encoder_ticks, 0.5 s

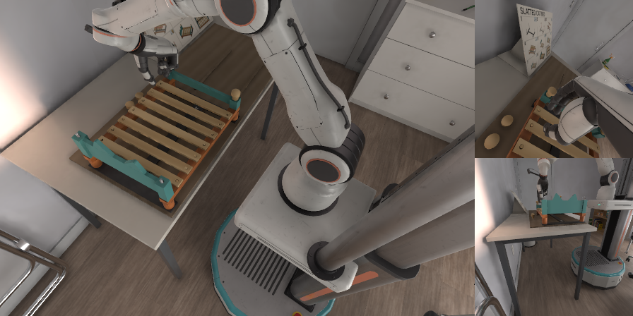R joints -4 35 89 -63 75 90, 687 -87 939, -1 0 -100, 8 -100 0, 34, tips 21 39 176, 33 94 178, 9 94 178, -15 57 94, -30 55 85. Torso joints 541. Base. Camera 81 421 1617, 24 -48 -84, -83 -55 8
2000,2450,3057,1329,2903,3075,34,21,39,176,33,94,178,9,94,178,-15,57,94,-30,55,85,541,0,0,2048

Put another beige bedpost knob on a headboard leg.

2014,2476,3066,1358,2562,2916,34,22,39,176,33,94,178,10,94,177,-15,57,94,-30,55,85,541,0,0,2048
